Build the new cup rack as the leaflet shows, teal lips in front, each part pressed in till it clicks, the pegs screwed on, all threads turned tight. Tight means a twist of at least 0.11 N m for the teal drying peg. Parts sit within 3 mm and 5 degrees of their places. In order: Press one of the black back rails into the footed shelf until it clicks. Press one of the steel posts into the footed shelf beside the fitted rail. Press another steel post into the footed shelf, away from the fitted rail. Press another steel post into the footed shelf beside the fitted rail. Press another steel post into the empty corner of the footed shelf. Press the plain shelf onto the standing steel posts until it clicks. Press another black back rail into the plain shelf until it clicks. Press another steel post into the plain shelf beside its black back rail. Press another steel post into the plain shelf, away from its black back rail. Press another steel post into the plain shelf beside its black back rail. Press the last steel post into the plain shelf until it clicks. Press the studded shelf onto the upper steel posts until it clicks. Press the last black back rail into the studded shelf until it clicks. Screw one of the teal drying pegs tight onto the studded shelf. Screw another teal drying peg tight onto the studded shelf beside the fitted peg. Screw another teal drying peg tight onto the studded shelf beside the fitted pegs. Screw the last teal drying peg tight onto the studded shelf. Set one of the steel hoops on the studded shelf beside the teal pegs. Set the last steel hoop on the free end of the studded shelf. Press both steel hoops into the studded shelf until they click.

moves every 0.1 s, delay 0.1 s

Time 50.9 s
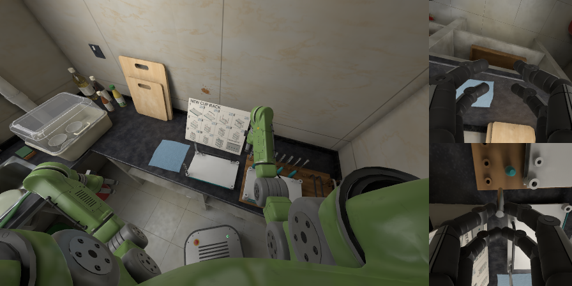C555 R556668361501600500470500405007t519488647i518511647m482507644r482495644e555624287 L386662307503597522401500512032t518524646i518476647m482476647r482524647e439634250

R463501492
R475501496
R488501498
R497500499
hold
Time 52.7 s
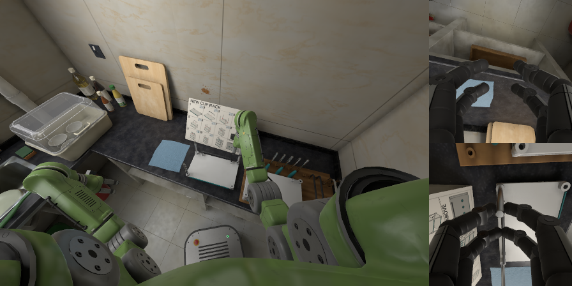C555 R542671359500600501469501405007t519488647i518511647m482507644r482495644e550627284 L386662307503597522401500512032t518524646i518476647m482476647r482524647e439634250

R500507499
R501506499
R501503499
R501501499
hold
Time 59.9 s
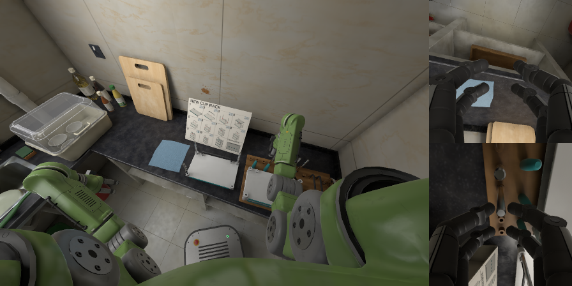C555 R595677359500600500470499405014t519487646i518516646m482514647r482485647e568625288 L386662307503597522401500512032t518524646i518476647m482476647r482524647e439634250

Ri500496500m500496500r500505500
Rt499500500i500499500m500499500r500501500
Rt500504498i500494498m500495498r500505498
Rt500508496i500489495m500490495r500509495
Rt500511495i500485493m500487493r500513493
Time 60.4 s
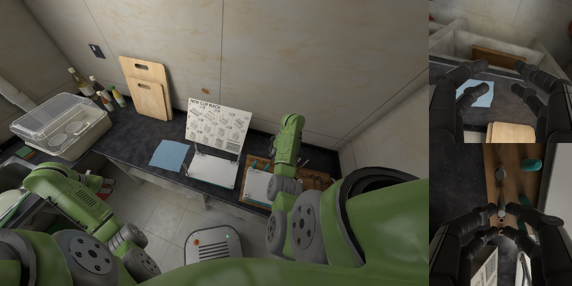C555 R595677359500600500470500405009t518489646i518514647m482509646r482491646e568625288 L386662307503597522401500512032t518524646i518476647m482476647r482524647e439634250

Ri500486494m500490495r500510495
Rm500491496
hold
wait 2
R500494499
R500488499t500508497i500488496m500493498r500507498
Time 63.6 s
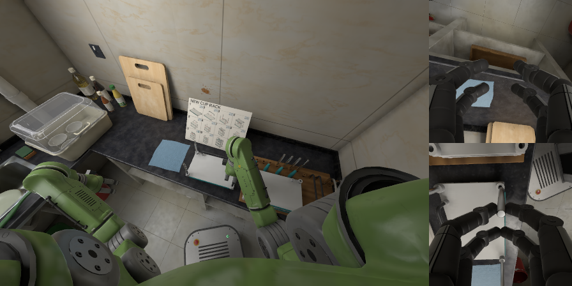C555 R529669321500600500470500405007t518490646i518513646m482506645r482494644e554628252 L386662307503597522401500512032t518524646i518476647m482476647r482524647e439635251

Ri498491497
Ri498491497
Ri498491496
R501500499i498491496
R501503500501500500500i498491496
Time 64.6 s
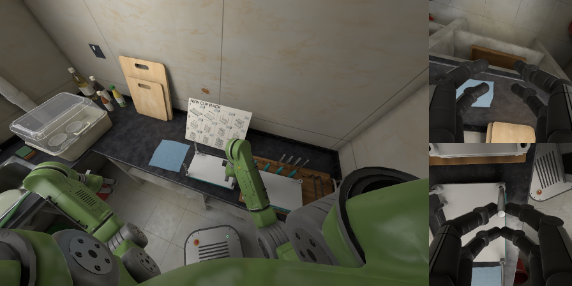C555 R529672322500600500470500405008t518490646i518513646m482506645r482494644e554630251 L386662307503597522401500512032t518524646i518476647m482476647r482524647e438635251

R501507499i498491496
R501505499i498491496
Ri498491496
Ri498491497
Ri498491497
Ri498491497
Rt500503499i499495498m500498499r500502499
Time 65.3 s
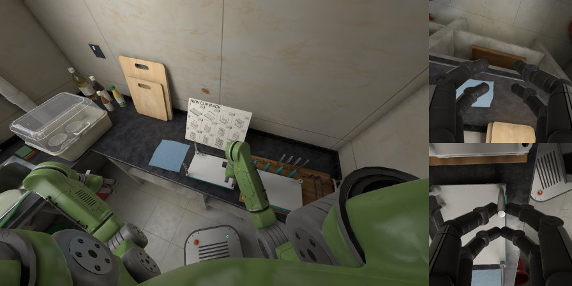C555 R529674322500600500470500405009t518489647i518514646m482507645r482493645e554631251 L386662307503597522401500512032t518524646i518476647m482476647r482524647e439635251

Rt500499500i500499500m500499500r500501500
Ri500501500m500501500r500499500
Rt500498500i500502500m500502500r500498500
Rt500498500i500503500m500503500r500497500
Rt500497500i500503500m500503500r500497500
Rt500496500i500503500m500506501r500495501
Ri500501500m500506501r500494501
Ri500499500m500506501
Ri500499500r500496501
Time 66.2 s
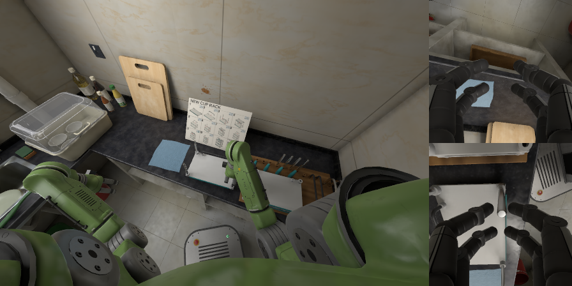C555 R529674322500600500470500405018t518484647i518518646m482513646r482487646e554631251 L386662307503597522401500512032t518524646i518476647m482476647r482524647e438635251

R501496499
R501489499r500498501
R501485499m500501500
R500485499
R500490499
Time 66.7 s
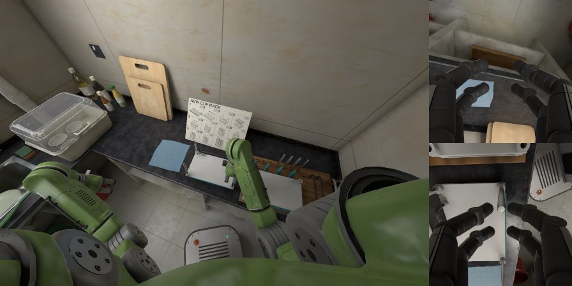C555 R529670321500600501470500405018t518483647i518517646m482516646r482483647e554630251 L386662307503597522401500512032t518524646i518476647m482476647r482524647e438635251

R501495499499500500500
R501499499
hold
hold
Rt500505500i500496500m500496500r500505500
hold
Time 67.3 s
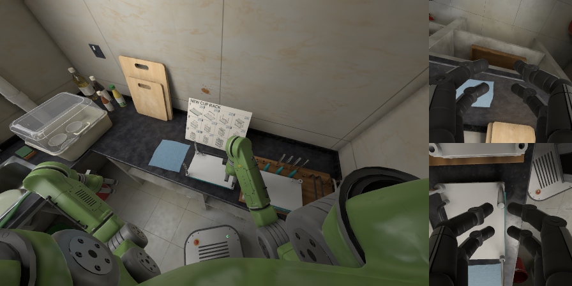C555 R529668321500600500470500405018t518483647i518517646m482517646r482483647e554628252 L386662307503597522401500512032t518524646i518476647m482476647r482524647e438635251

Rt500505500i500496500r500505500
Rt500505500i500495500m500496500r500506500
Rt500505500m500496500r500505500
Rt500505500i500495500m500496500r500506500
R501501499t500505500i500495500m500496500r500505500
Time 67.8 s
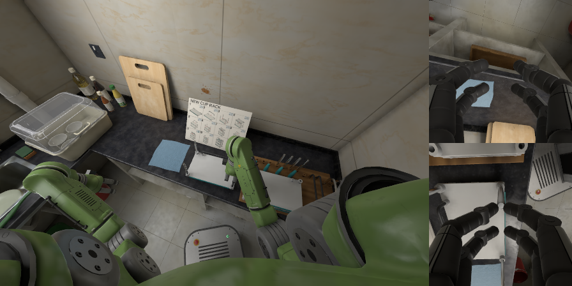C555 R529668321500600500470500405004t518491647i518511646m482511646r482491647e554628252 L386662307503597522401500512032t518524646i518476647m482476647r482524647e438635251

R501503499i500495500m500496500r500504500
R501505499i500495500m500496501
R501507499i500498499m500497500r500502499
R501509499t500507497i500491496m500492496r500510495
R501511498t500508496i500489495m500491495r500512494
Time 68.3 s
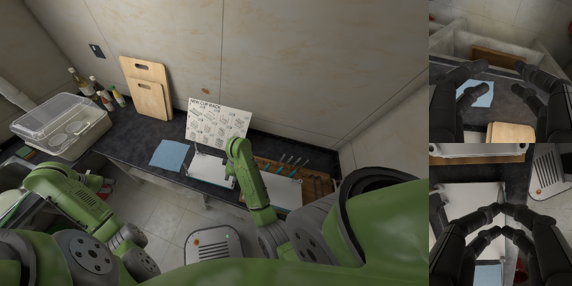C555 R529669322500600500470500405000t518494647i518508647m482508647r482494648e554629252 L386662307503597522401500512032t518524646i518476647m482476647r482524647e439635251

R502513498t500509496i500487495m500490495r500513494
R503513498499500500500t500509496i500486494m500489494r500513494
R502513499t500510496i500484494m500487494r500514493
Rt500510495i500483493m500486493r500515492
Rt500511495i500481492m500485492r500516491
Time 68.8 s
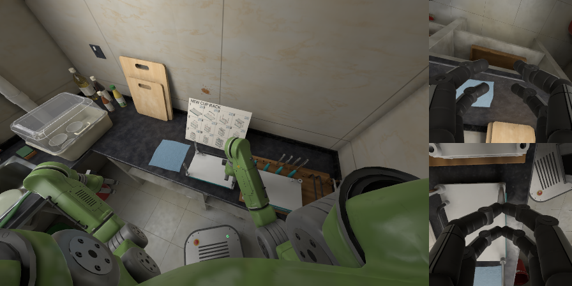C555 R529670323501600501470501405000t518496646i518509646m482507646r482496646e554629254 L386662308503597522401500512032t518524646i518476647m482476647r482524647e439635252

Rt500512495i500480492m500484492r500517491
Rt500513494i500479491m500483491r500518490
R502504499t500510495i500482492m500486492r500515491 L509501501
R502488499t500498499i500495497m500498497r500501497 L524503500499499500500
R504478503500499502500t500485500i500510499m500512500r500486500 L542505498498498500500
R507478510501497501500t500480501i500517501m500517501r500480501 L557506496498498500500
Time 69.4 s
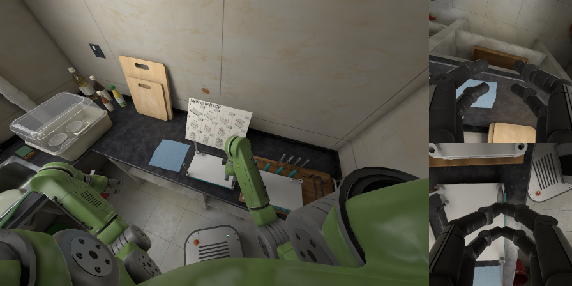C555 R530667322501600499470500405000t518494646i518507645m482508645r482495645e554628252 L392663307503598522401500511032t518524646i518476647m482476647r482524647e442636249

R515486517500493501500 L566507494498498500500
R525493524500490501500m500509501e498481515 L568508494498498499500
R534498527500488500500 L568509495497498499500
R541502524501487500500i500501500 L567508497497498499500
R546505518501486500500 L567508497498497499500
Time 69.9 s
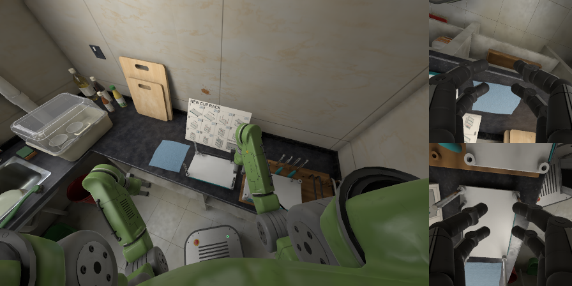C555 R541663333500600499485499401032t518476647i518524647m482523646r482476646e552621259 L425667304501599517400500507032t518524646i518476647m482476647r482524647e457640235

R548508511500486500500 L568508497498497498500
R549509505500486500500 L568507496498497498500
R549511500501485499500 L568506496497498498500
R548511496501485499500 L568506497497498499500
R548512493500485499500 L568507498497498499500
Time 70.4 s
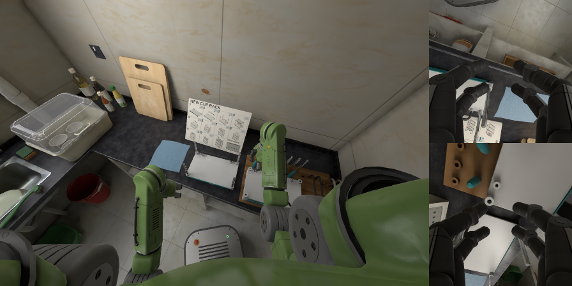C555 R566668337499600499511499401032t518476647i518524647m482524646r482476646e555620263 L460671302501599513400500502032t518524646i518476647m482476647r482524647e456641224

R548512492500484499500 L568507499498497498500
R547513490500484499500 L568507499498497498500
R547513487500484500500 L569506500497497499500
R547513486500483500500 L569507501497497499500
R546513485500483499500 L569508503497497498500
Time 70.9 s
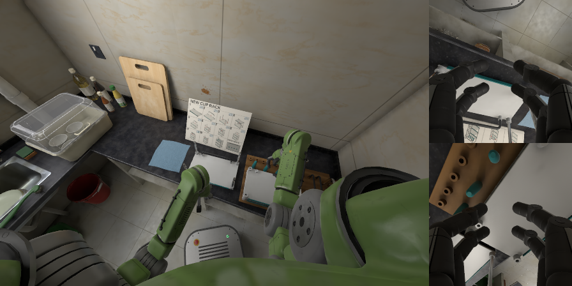C555 R591675331499600498539499408032t518476647i518524647m482524646r482476646e558620263 L495675301499600508400500497032t518524646i518476647m482476647r482524647e455643235

R545513484501483499500 L568509504497498498500
R544513483500482499500 L567510506497498499500
R543512483500482499500 L566512508497497499500
R540511484500483499500 L564513511497497499500
R535510486500485500500 L559514513498497498500
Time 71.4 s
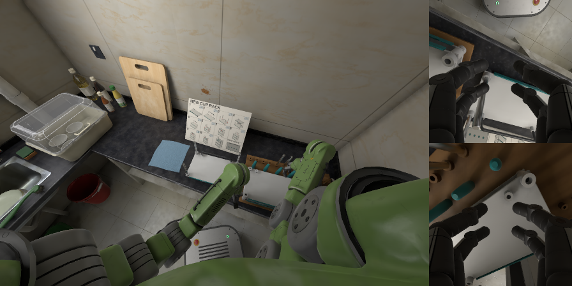C555 R614682323500600499566499425032t518476647i518524647m482524646r482476646e563620264 L529681304499600503400499492032t518524646i518476647m482476647r482524647e472642252

R527507489500488500500 L548512512498498498500
R519504491500492499500 L534510510499498498500
R510502494500495499500 L520505506
R503500497 L508502502
hold
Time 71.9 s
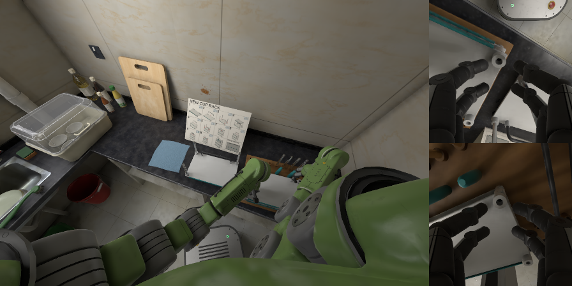C555 R625685318499600498577499437032t518476647i518524647m482524646r482476646e568620266 L548686308499600500401499488032t518524646i518476647m482476647r482524647e487636261

hold
hold
hold
hold
R499499499
hold
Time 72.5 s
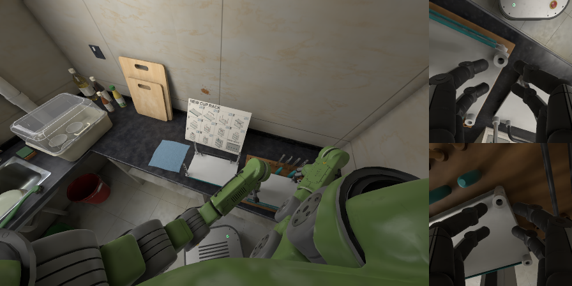C555 R625685318500600498577499437032t518476647i518524647m482524646r482476646e569620266 L548687308500600500401500488032t518524646i518476647m482476647r482524647e487636262

L499499499
hold
R499499499
R499500499 L499500499
R498505499501500500500 L499504500499500500500
R498510499502500500500 L498509500
R498514499 L498511500
R498514499 L499511499
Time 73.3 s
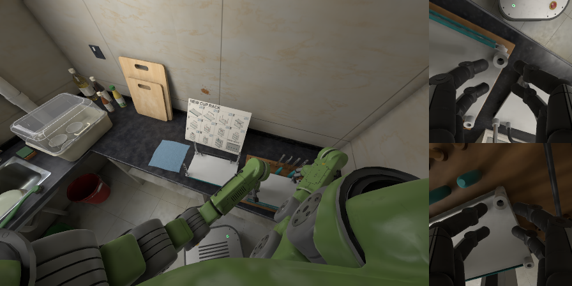C555 R625687319500600499577500437032t518476647i518524647m482524646r482476646e568621266 L548688309500600499401500488032t518524646i518476647m482476647r482524647e487636262

R499512499 L499509499
R499509499 L499507499
L499504499
hold
R499499499
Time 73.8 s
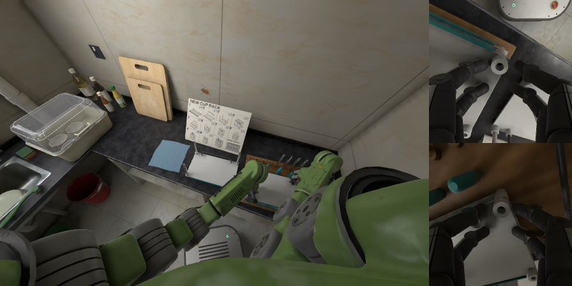C555 R624693319500600500577500437032t518476647i518524647m482524646r482476646e568623266 L548693309500600499401500488032t518524646i518476647m482476647r482524647e487636262

hold
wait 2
Rt500506500i500494500m500495500r500505500 Lt500495500i500506500m500506500r500494500
Rt500511500i500489500m500489500r500511500 Lt500489500i500511500m500511500r500489500
Rt500512500i500488500m500489500r500512500 Lt500488500i500512500m500512500r500488500
Rt500502499i500497499m500498499r500502499 Lt500498500i500504499m500504499r500496499
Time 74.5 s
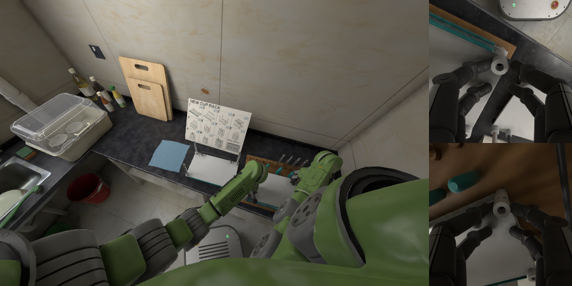C555 R624693319500600500577500437019t518483647i518518647m482518647r482482647e568623266 L548693309500600500401500488019t518517647i518482647m482483647r482517647e487636262

Rt500503498i500494497m500496498r500504498 Lt500498498i500507496m500505497r500495497
Rt500507495i500487493m500492495r500508495 Lt500493495i500514493m500509494r500491494
Rt500510496i500485494m500488495r500512495 Lt500490495i500515493m500512494r500488494
Ri500487495m500491496 Lt500489496i500516494m500511496r500489496
Rt500512496i500485495m500493498r500507498 Lm500506498r500494498
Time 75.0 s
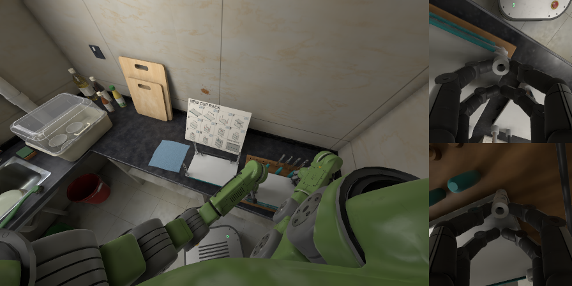C555 R624693318500600500577500437016t518484646i518516646m482507642r482493642e568623266 L548693309500600500401500488015t518516645i518485646m482494642r482506642e487636262

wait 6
R499498498
L499498499
hold
hold
hold
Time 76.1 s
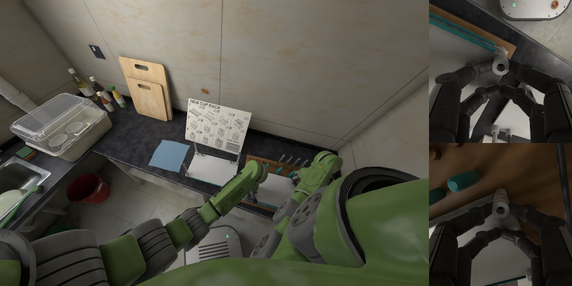C555 R624693318500600500577500437015t518485646i518516646m482506643r482494643e568623266 L548693309500600500401500488015t518516646i518484646m482494642r482506642e487636262

R499493499 L499494499
R499488499 L499488499
R500482499 L499483499
R499478499 L499479499
R499471499 L499471499
R498465500 L498465500
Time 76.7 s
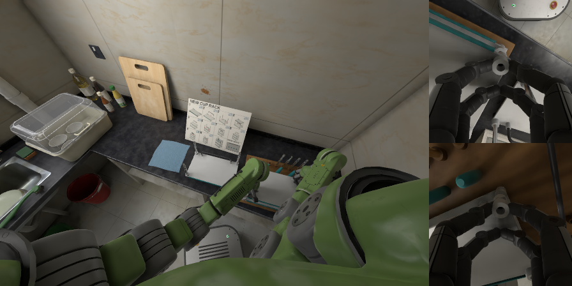C555 R624687318500600500577500437015t518485646i518516646m482506643r482494643e568621265 L548687309500600500401500488015t518516646i518484646m482494642r482506642e487636262

R493459504 L492460504
R486458508 L485459508
R477464512 L477465512
R470472514500500500500 L470473513
R464479515 L464480515
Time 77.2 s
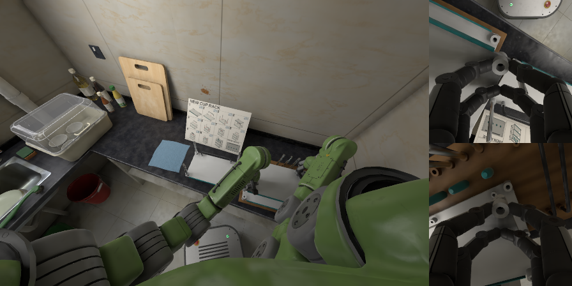C555 R619668322500600500577500437015t518485646i518516646m482506643r482494643e566615266 L542668312501600500401501488015t518515646i518484646m482494642r482506642e487633265

R458482516 L458483516
R455486517e490503500 L455486517500500501500
R454490517 L454489517
R454493518 L454492518
R453496517 L453496518
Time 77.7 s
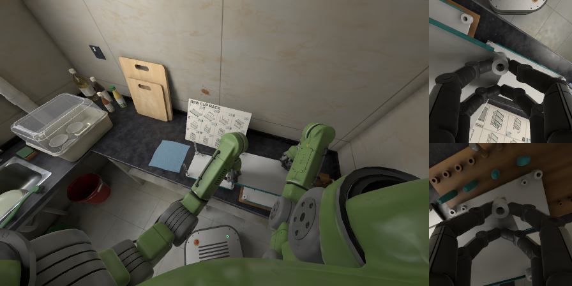C555 R598661331501600500577500437015t518485646i518516646m482506643r482494643e561615265 L522661321500600499401500488015t518515646i518484646m482494642r482506642e477626265

R453496518 L453497517
R452498517 L453498517
R452499517 L453498517
R453500517 L452500517
R453501517 L453501517
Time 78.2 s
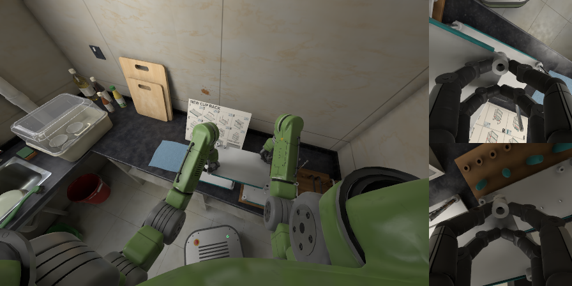C555 R574660340500600500577500437015t518485646i518516646m482506643r482494643e557616267 L498660331500600499401500488015t518515646i518484646m482494642r482506642e468624266

R453501518 L453501517
R453502518 L453501518
R454503518 L454502518
R459503515 L460502515
R468501512 L468501512
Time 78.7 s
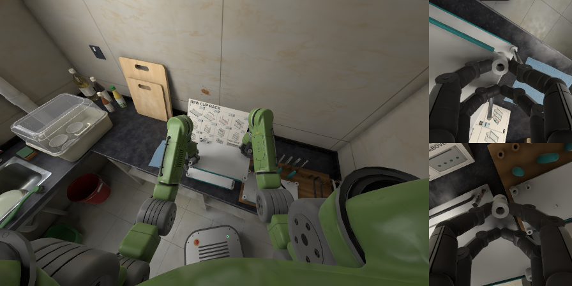C555 R551661350500600500577500437015t518485646i518516646m482506643r482494643e553617275 L474661341500600499401500488015t518515646i518484646m482494642r482506642e461624270

R480500507 L480500506
hold
R499500499
hold
L500499499
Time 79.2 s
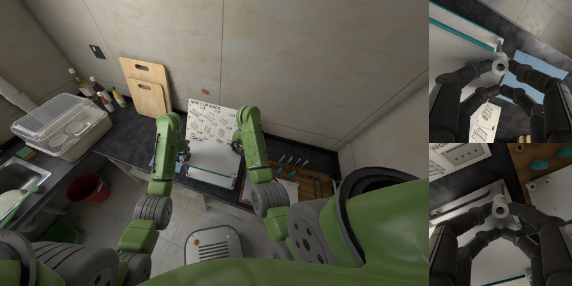C555 R542662354500600500577500437015t518485646i518516646m482506643r482494643e550617279 L465662345500600499401500488015t518515646i518484646m482494642r482506642e459624272

hold
hold
R500500500
hold
hold
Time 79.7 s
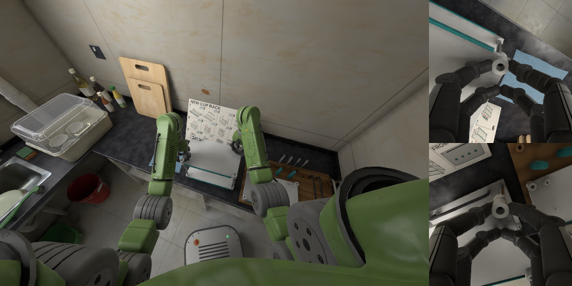C555 R542662354500600500577500437015t518485646i518516646m482506643r482494643e550617279 L465662345500600499401500488015t518515646i518484646m482494642r482506642e459624272

hold
R501500499 L500500499
R501502499 L500503499
R501504499500501499500 L501504498
R501505498 L501504498
R501505498 L500505499
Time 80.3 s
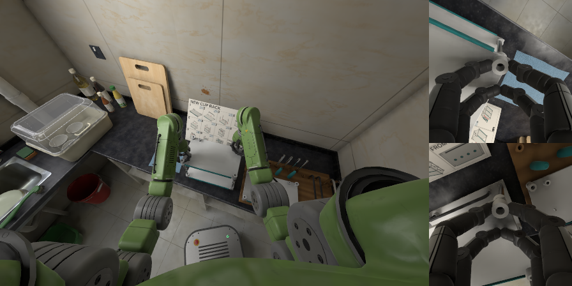C555 R542663354500600500577500436015t518485646i518516646m482506643r482494643e550618279 L466663345500600499401500488015t518515646i518484646m482494642r482506642e459625272

R501504498 L500505499
R501504499 L500504499e499501500
R500505499 L499505498e499500499
R500505499 L499505498e499500498
R500505499 L499505499
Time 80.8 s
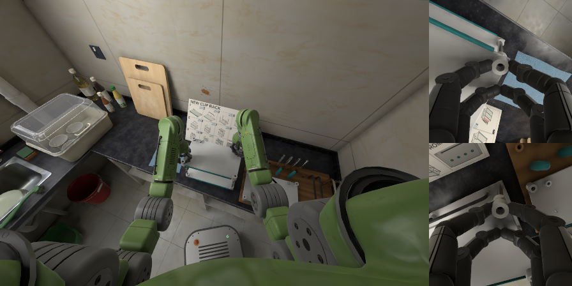C555 R542666354501600500577499436015t518485646i518516646m482506643r482494643e550620279 L466666345500600499401500488015t518515646i518484646m482494642r482506642e459626271

R500504499 L500505499
R500503499 L499504499
hold
hold
hold
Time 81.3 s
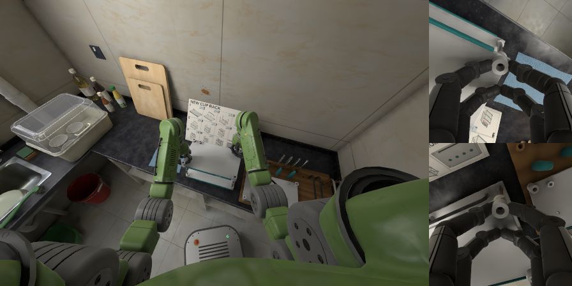C555 R542669354501600500577499436015t518485646i518516646m482506643r482494643e550621279 L466669345500600499401500488015t518515646i518484646m482494642r482506642e459627271

R500501499 L500501499
R501503499 L500503499
R501506499 L499505499
R500508499 L499507499
R500510499 L499509499
R501510499 L499509499
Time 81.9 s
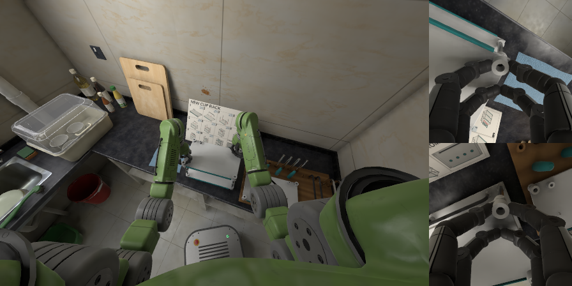C555 R542669355501600501577500436015t518485646i518516646m482506643r482494643e550622280 L466670346500600500401500488015t518515646i518484646m482494642r482506642e459627272

R501510499 L499509499
Rt500510497i500483494
L499508499
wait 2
R501504499t500505498i500491497m500498499r500503499 L499503499t500495498i500508498m500503499r500497499
R501498499t501500500i500499500m500499500r500501500 L499498499t500499500i500501500m500501500r500499500
R501488499t500499500i500501500m500501500r500499500 L500491499t500501500i500499500m500499500r500501500
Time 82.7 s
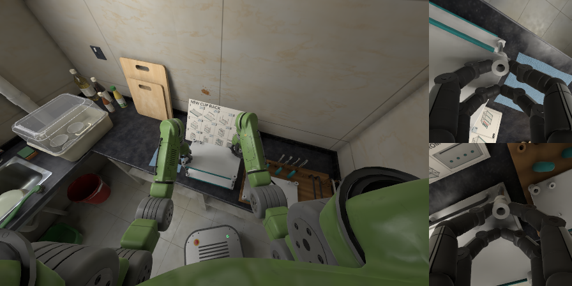C555 R542670356501600502577501436015t518485646i518516646m482506643r482494643e550622280 L466670346500600500401500488015t518515646i518484646m482494642r482506642e459627273

R502479498499501500500t500499500i500502500m500502500r500498500 L500485499501501500500t500502500i500499500m500498500r500502500
R508477494500507500500t500499500i500502500m500502500r500497500 L499481497t500503500i500499500m500498500r500502500
R516482488500516498500t500495500i500505500m500508501r500491501 L496482494t500504500i500497500m500495501r500505501
R531493482499526497500t500493500i500506500m500513502r500487502 L487484490501501500500t500506500i500494500m500488502r500512502
R543503477499534496500m500513503r500488503 L476487486502502500500m500487503r500513503
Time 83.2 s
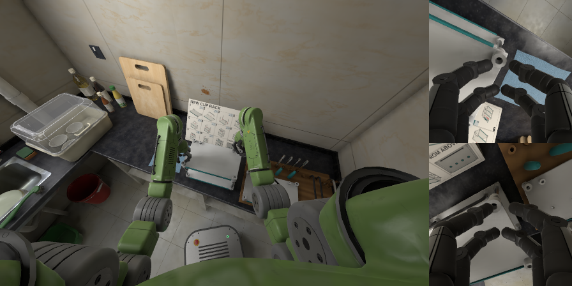C555 R546662352502600500569499428021t518482646i518519647m482510643r482490643e551618277 L465663344500600500401500489021t518519646i518481646m482491643r482509643e459624271

R550511474500538495500r500491502 L466490482503503500500m500489502r500511502
R550514474501539494500m500505502 L460491479503504500500t500502501m500494502r500506502
R550516473501539494500m500503501r500497501 L457493477503504500500m500497501r500504501
R550517472502539494500 L456496476503504500500m500498501
R549518472503539493500 L455498476503503501500
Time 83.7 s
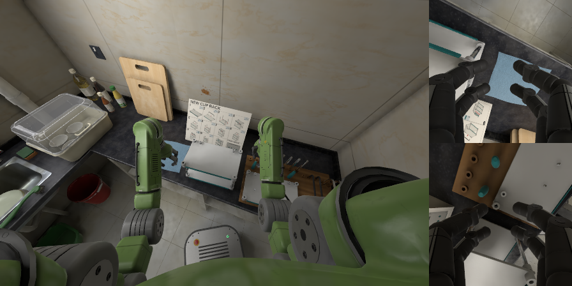C555 R570666340509600498511497401031t518477646i518524647m482523646r482477646e555623267 L448658336501600505400501495032t518524647i518476646m482477646r482523646e453624261

R549518472503539493500 L455499476503503501500
R549518472504539493500 L455500477504503501500
R550518472505538493500 L456502477504504500500
R549518472506538493500 L456503477503504501500i500500501
R549517472506539492500 L456503477503504501500
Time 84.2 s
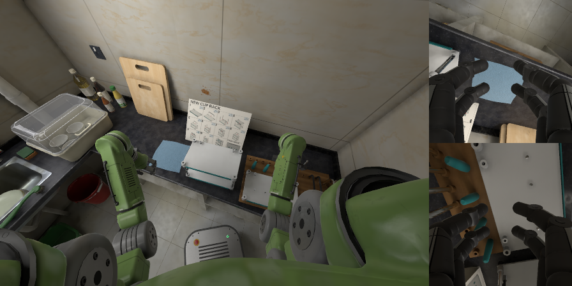C555 R596676326517598495444505417032t518477646i518524647m482524647r482476647e557631259 L424657325502599512400502501032t518524647i518476646m482477647r482524646e450626251

R549517472507539492500 L456504477503503501500
R550517472508538492500 L456504477503503501500
R550518472509538492500 L456504477503503501500
R549517473509537492500 L458504477503503501500
R547516475509535492500 L463504480503503501500
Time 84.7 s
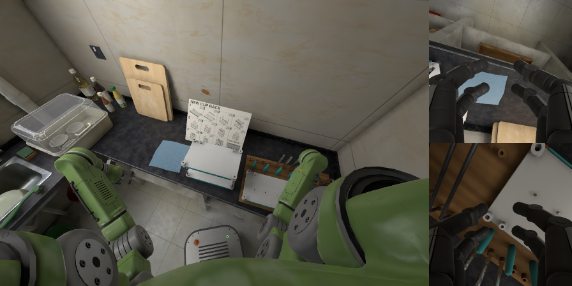C555 R621685311525597494406522473032t518477646i518524647m482524647r482476647e557637256 L401659314502598518400501508032t518524647i518476647m482477647r482524646e446626248

R544514478508532492500 L469502483503503501500
R534511483507525494500 L477501487502502501500
R523508489505517495500e504503501 L484501491e499486497
R512504495503509497500 L492501494
R505501498
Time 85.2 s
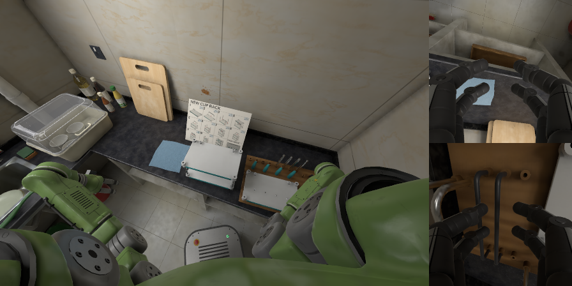C555 R641692301531595492409532525032t518477646i518524647m482524647r482476647e561640258 L386661307503597522401500512032t518524647i518476647m482477647r482524646e442625248

hold
hold
hold
hold
hold
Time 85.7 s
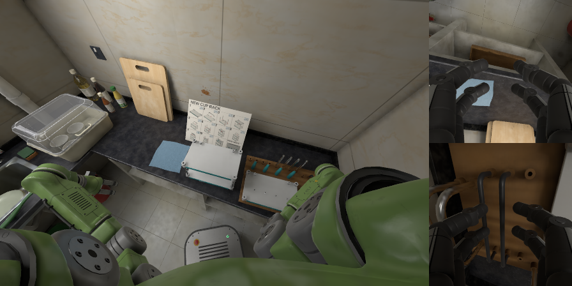C555 R642692300532594492410533527032t518477646i518524647m482524647r482476647e562641258 L385662306502597522401500512032t518524647i518476647m482477647r482524646e442624248

L501500500
hold
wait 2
Rt500504501i500495500m500495500r500505500
hold
Rt500504500i500495500m500495500r500505500
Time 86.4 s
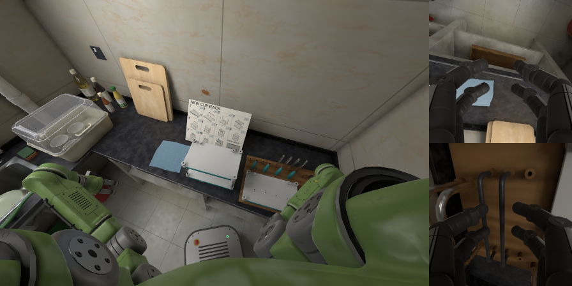C555 R642692300532594492410533527028t518478647i518522647m482522647r482478647e562641258 L386662306502597522401500512032t518524647i518476647m482477647r482524646e442624248

Ri500499500m500499500r500502500
Rt500505498i500493498m500494498r500507498
Rt500502500i500498500m500498500r500502500
Rt500502500i500495499m500496499r500505499
Rt500506498i500491497m500491497r500509497
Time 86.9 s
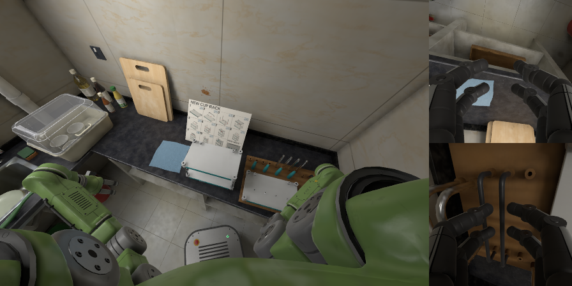C555 R642692300532594492410533527017t518484646i518516646m482516646r482484646e561641258 L386662306502597522401500512032t518524647i518476647m482477647r482524646e442624248

R501502499500501500500t500501500i500499500m500499500r500501500
R502507500499501500500t500499501i500503501m500502501r500497501
R502510500498501499500i500505502
R503511499
R503510498
